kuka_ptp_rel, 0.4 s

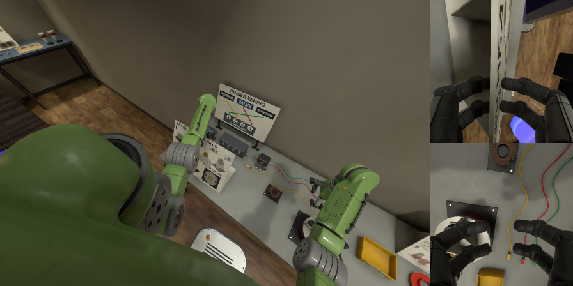R joints 11 -5 49 64 127 139 115, 507 -281 175, 0 0 -100, 100 2 0, 32, tips 18 -24 131, 18 24 131, -18 24 131, -18 -23 130. L joints 17 6 73 16 53 -149 37, 473 353 217, -34 3 -94, -94 8 34, 0, tips 18 6 129, 18 -9 131, -18 -10 130, -18 5 130. Torso joints 842. Base. Camera 100 38 880, 52 30 -80, 50 -87 0

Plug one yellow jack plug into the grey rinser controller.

R: PTP_REL {A1 -0.11, A2 0.12, A3 0.65, A4 -0.42, A5 -0.62, A6 0.78, A7 -0.47}
R: GRIP(31.5)
L: PTP_REL {A1 4.47, A2 -2.78, A3 8.14, A4 -2.13, A5 3.47, A6 -6.49, A7 -1.49}
L: SET_thumb({thumb_x 0.0, thumb_y -2.6, thumb_z -1.6})
L: SET_index({index_x 0.0, index_y 4.1, index_z -3.0})
L: SET_middle({middle_x 0.0, middle_y 5.0, middle_z -3.5})
L: SET_ring({ring_x 0.0, ring_y -5.4, ring_z -3.6})
SET_torso({t1 -4.2})
